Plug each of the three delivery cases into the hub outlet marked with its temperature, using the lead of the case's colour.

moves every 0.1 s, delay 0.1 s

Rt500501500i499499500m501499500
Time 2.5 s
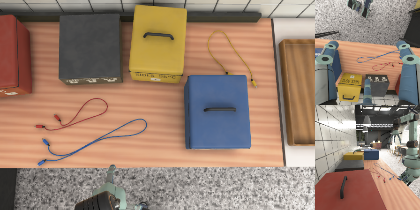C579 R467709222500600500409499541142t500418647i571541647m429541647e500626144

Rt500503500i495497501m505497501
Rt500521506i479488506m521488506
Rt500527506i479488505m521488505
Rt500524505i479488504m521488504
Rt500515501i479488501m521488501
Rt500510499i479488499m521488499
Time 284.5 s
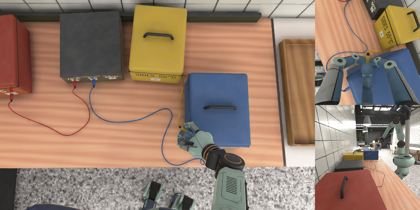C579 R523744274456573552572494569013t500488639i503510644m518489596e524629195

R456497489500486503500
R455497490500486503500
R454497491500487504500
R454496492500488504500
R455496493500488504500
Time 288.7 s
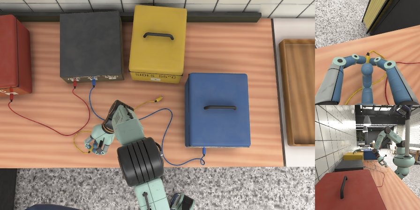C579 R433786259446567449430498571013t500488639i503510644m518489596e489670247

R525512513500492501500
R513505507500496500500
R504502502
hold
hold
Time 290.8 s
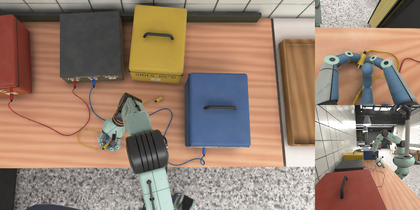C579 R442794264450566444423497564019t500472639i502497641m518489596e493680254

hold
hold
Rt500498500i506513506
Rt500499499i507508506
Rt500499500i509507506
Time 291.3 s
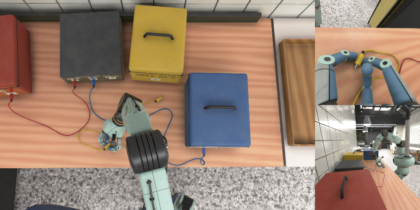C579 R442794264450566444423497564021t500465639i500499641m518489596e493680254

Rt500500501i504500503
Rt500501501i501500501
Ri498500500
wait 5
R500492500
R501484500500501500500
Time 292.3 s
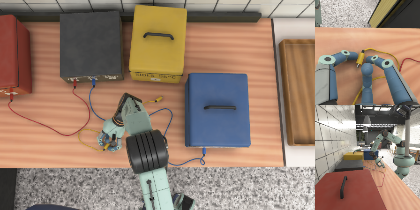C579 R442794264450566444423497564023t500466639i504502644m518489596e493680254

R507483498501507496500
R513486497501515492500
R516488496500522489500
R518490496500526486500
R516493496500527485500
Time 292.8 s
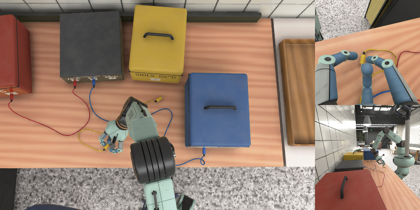C579 R446786263447572456438503579023t500466639i504502644m518489596e497667247

R513495497500527486500
R511497497500527487500
R510498497501527487500
R508499497501527487500
R507499497501528487500
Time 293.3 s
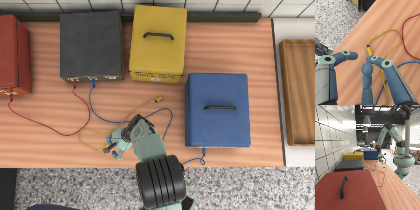C579 R454784262451586483488512598023t500466639i504502644m518489596e501653236

R506499498502529488500
R506499498502529489500
R506499498503529491500
R506499498504529492500
R507499498505529492500
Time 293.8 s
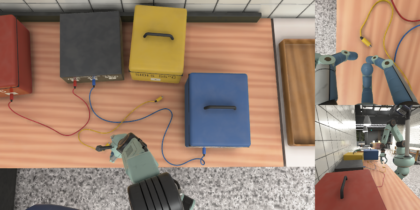C579 R458784262468594509544506590023t500466639i504502644m518489596e498645226

R508500498506529492500
R509500498505529494500
R510500498505530497500
R512500498507530498500
R513500497508530498500
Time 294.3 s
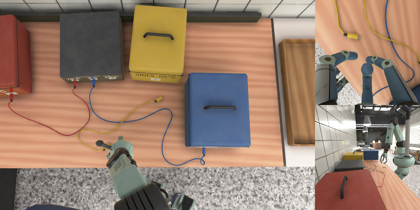C579 R463783262490595529585492553023t500466639i504502644m518489596e492642221

R515499498509529498500
R517500498510529498500
R519500498511529498500
R521500497512528498500
R524500496513528498500
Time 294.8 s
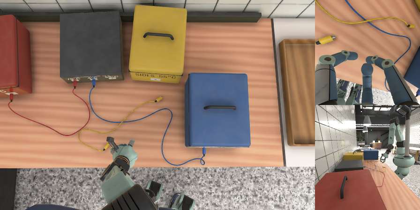C579 R473783261514588545599486498023t500466639i504502644m518489596e486644220

R526500497514528499500
R529501497515527498500
R530502497515525497500
R530505497515523496500
R527507497513520496500
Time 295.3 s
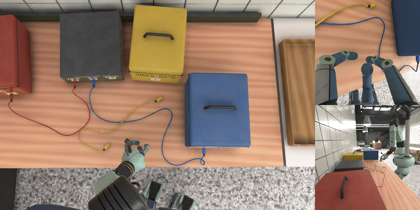C579 R489783260541575552584491446023t500466639i504502644m518489596e478650225

R516505498508511497500
hold
R500500500500500500500
R500500500
B500501500
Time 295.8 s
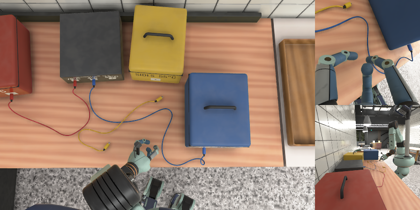C579 R496784259553566553572496431023t500466639i504502644m518489596e474656230

B498503500
B495508500
B492514500
B490520500
B487525500
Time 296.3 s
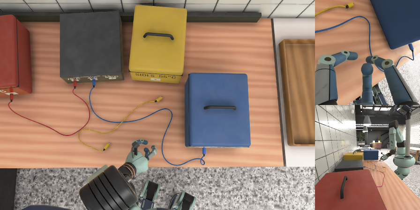C579 R493784259553567552572496431023t500466639i504502644m518489596e470656229

B485529500
B483532500
B482534500
B482535500
B481536500
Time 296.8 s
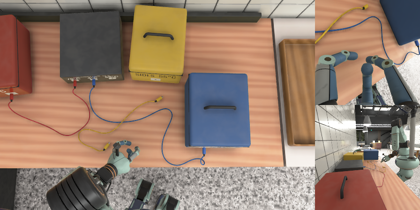C579 R475784258553566552572496431023t500466639i504502644m518489596e452656228

B482535500
B483532500
B484530500
B486526500
B488522500
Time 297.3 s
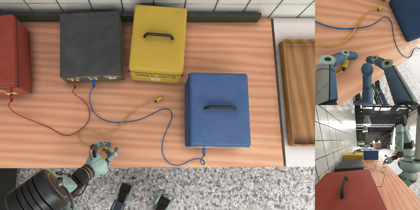C579 R454784256553566552572496431023t500466639i504502644m518489596e432656227

B491517500
B494511500
B498505500
hold
hold
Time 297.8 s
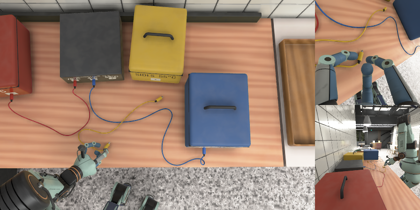C579 R445784256553566552572496431023t500466639i504502644m518489596e422656227

hold
hold
R500500499
R500500498
R500500498
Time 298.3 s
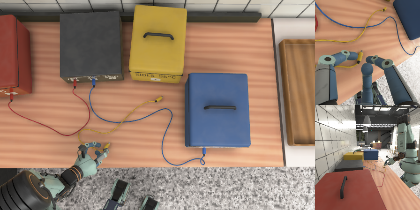C579 R445784256553566552572496431023t500466639i504502644m518489596e423656227

hold
hold
hold
R503513503
R506524505
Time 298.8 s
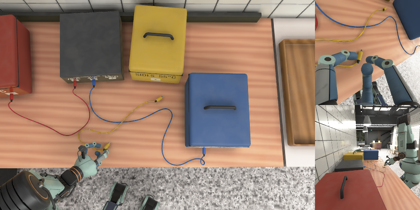C579 R445785255553566553572496431023t500466639i504502644m518489596e422656226

R504522504
R501513501
R500508500
R500505501
hold
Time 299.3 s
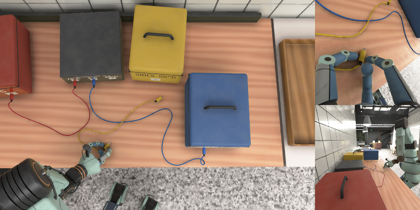C579 R447794257553566553572496431023t500467639i504502644m518489596e420666233

R500502500t500501499
Rt500499499
Rt500498499
Rt500498499
R500501501501500501500t500498498i499501499
R500501502502500503500t500500499i498502499
Rt500501500i497502498
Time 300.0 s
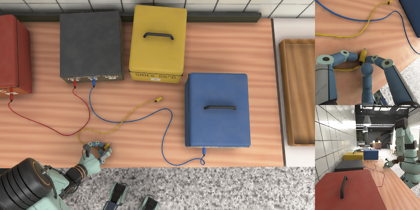C579 R446794257553566553572498431024t500466636i505502644m518489596e419666234

Rt500501502i496501499
Ri495500499
Rt500500502
R501501500t500508500i496499499
Rt500508502i498499499
Rt500508502i498498499
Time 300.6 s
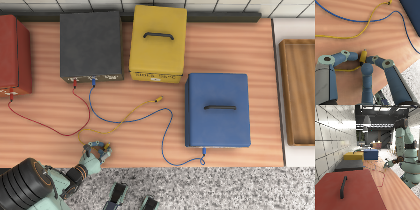C579 R446794257552567554572500431022t500468638i504503644m518489596e420666234

Rt500509501
Rt500511499i497498499
Rt500513497
Rt500514494i497497498
Rt500514494
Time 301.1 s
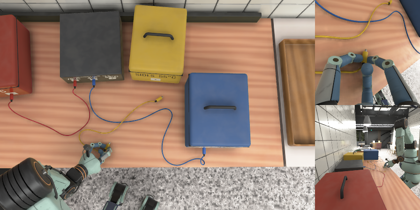C579 R446794257551567554573500431014t500480640i504504645m518489596e420666234

Rt500514494i496493496
Rt500514494i495488495
hold
hold
hold
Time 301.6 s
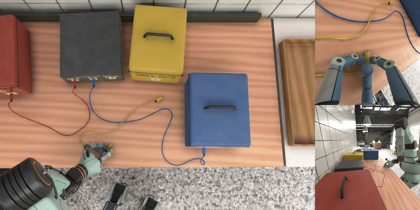C579 R446794257551567554573500431013t500486639i506509646m518489596e420666234

R501502500498500499500
R501502500497500497500
R501500500
R501499500t500502498i497488496
R501497500t500501498i495487494
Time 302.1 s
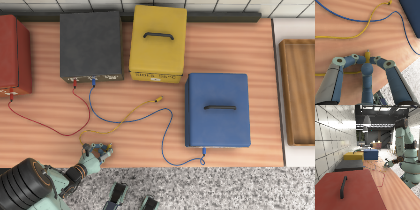C579 R446794257553567552572496431013t500487639i505509646m518489596e420666234

R500494500t500500498i494487494
R500490500t500503498i494487494
R500489500t500506497i494487494
R500492500t500510495i494487493
hold
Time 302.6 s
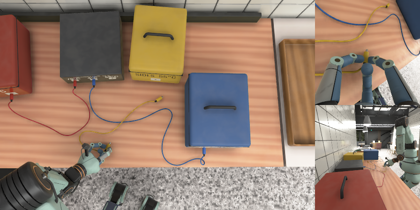C579 R447790258553567552572496431014t500483639i504505646m518489596e422662231

R500500500
hold
R501499502t500509496i499494497
R503493514500497501500t500511495i499491497
R505487529500493502500t500513494i498489496
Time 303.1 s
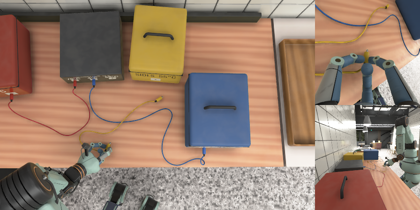C579 R447789259553567553573496432014t500484639i505507646m518489596e422661231

R507488544500488502500t500513494i495488495
R508491553499485501500t500513494i494487494
R507493557499482501500t500511495i494487494
R507495557500480502500t500495502i500499499
R507495558501480504500
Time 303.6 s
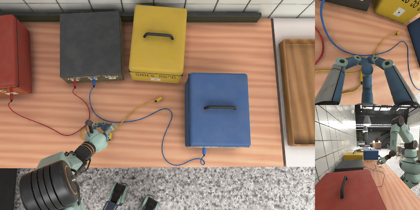C579 R450784285536569563588498453006t500493636i504503645m518489596e439655233

R506496546501484504500t500495502
R503498523
hold
hold
hold
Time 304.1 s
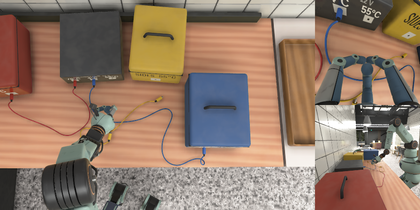C579 R451782301521569569595501469009t500488639i504502644m518489596e450655235

hold
B497497500
B490489500
B484482500
B481479500
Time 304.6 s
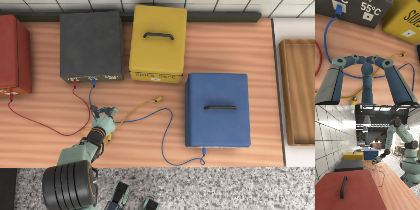C579 R453783298522570569595501469009t500488639i504502644m518489596e451655233

B484482500
B491490500
hold
hold
hold
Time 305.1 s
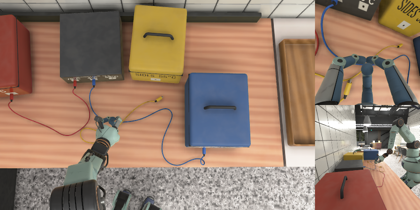C579 R456782289521569569595501469009t500488639i504502644m518489596e455655224

hold
hold
hold
R497503487500500499500
R494506472501501498500
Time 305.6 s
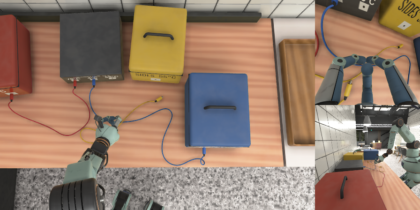C579 R456782289522569569595501469009t500488639i504502644m518489596e455655224

R492507467501501497500
R492508468501501497500
R492508468501502497500
R493507470501502497500
R496504482
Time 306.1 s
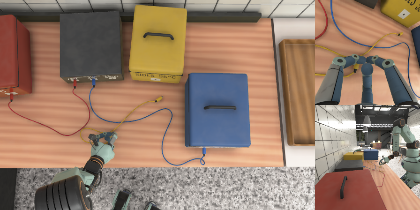C579 R452786271527567570594497467009t500488639i504502644m518489596e447658225

R499501494
hold
hold
Rt500493500i498499499
hold
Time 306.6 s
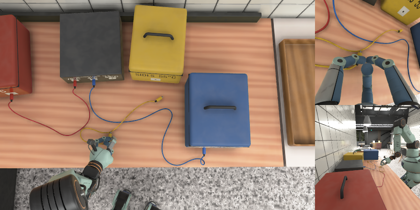C579 R452787268528566570594496466009t500487639i504502644m518489596e444659225

Rt500493500
Rt500492501
Rt500492501
Rt500492501
Rt500492500
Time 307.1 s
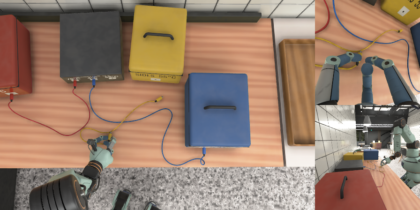C579 R452787268528566570594496466016t500475639i502501643m518489596e444659225

Rt500492500
Rt500495500
hold
hold
R500508504500501500500
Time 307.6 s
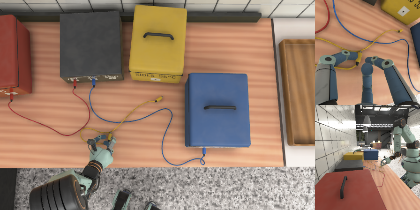C579 R452787268528566570594496466022t500466640i502501643m518489596e444659225

R500514507500502500500
R500514505
R500511502500501500500
R500508500
R499505501
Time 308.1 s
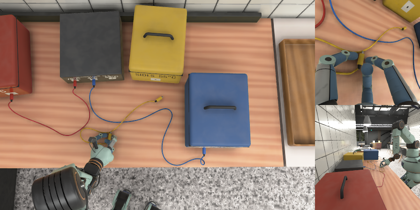C579 R452793270529566569593496464022t500466640i502501643m518489596e442664229

R499502501t500500499
Rt500500499
Rt500499499
hold
R500501499t500510499
Rt500509502i499501500
Rt500508501
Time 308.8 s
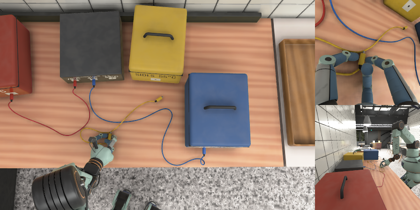C579 R451794270529566569593496464019t500472638i503501643m518489596e442666230

Ri498501499
Ri497500498
Ri497499498
Ri497498497
Ri497497497
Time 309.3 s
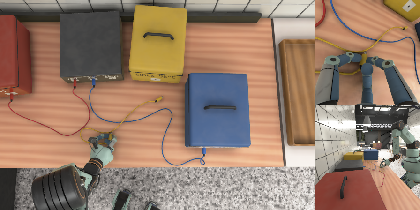C579 R451794270529566569593496464016t500476639i502502643m518489596e441666230

Ri497496497
Ri498495498
Ri498495499
Ri498495500
hold
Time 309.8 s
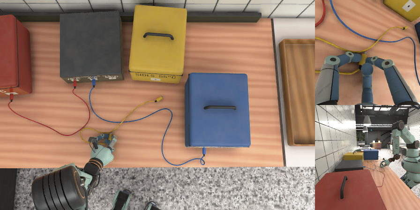C579 R451794270529566569593496464015t500475639i502501642m518489596e442666230

Rt500511498i499496500
Rt500512498i500497500
Rt500511497i500498499
Ri500497498
Ri501496498
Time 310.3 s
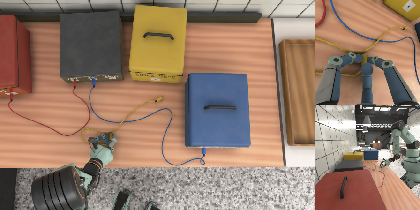C579 R451794270529566569593496464014t500480639i503504645m518489596e441665230

Ri501493497
Ri501491497
Ri498489495
Ri495488494
hold
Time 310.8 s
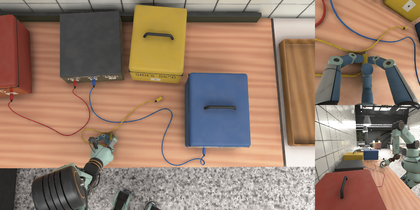C579 R451794270529566569593496464014t500481639i505504644m518489596e441666230

hold
hold
R500502500500500501500
hold
Ri498496499
Ri496494498
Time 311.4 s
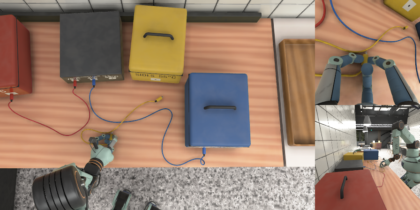C579 R451794270528566569593498464014t500481639i504504644m518489596e442666230

Ri495491497
R501502500t500508498i495488495
Rt500513495i494487493
Rt500514494
hold
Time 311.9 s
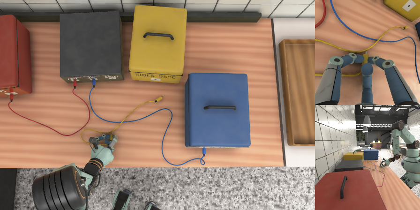C579 R451794270528566569593498464014t500482639i504505645m518489596e442666230

Rt500514494i494487494
hold
hold
hold
R501502500499500500500
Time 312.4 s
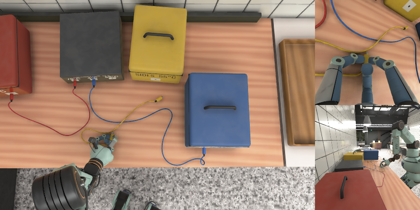C579 R451794270528566570593498464013t500484640i504507645m518489596e442666230

hold
hold
R501503500
R500503501
R500502501
R500500500
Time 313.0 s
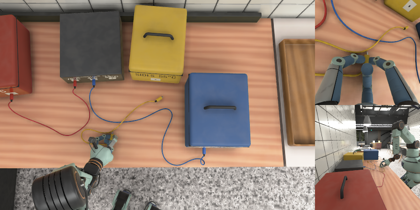C579 R451794270528566569593497464013t500485640i504508645m518489596e442665230

R500497500
R500495500
R500491500
R500489500
R500492500
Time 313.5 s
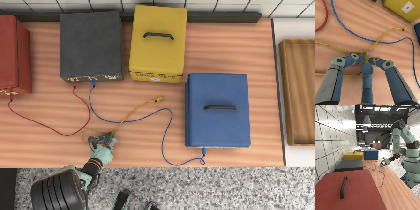C579 R451791270528567569593497464013t500486640i503508645m518489596e442663228

hold
hold
hold
R501495513500499501500
R501491526500497502500
R502488536500496502500
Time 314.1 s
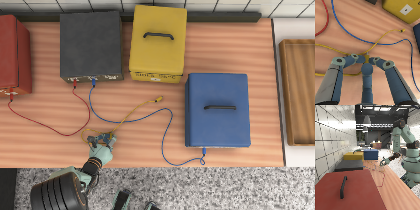C579 R451789272528567569594498465013t500486640i503508645m518489596e444660226

R502488542499495502500
R502489547499494503500
R502492550500493503500
R502496550500493503500
R502499549499494503500
